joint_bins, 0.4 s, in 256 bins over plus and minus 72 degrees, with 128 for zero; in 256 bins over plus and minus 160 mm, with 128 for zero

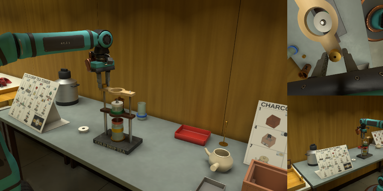R joints 23 -13 101 0 91 -92, 482 -182 306, 1 0 -100, -93 36 -1, 36. Base. Camera -437 -763 610, 88 35 -32, 37 -93 1

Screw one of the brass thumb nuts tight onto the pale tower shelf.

128 128 128 129 128 43 84 128 128 128
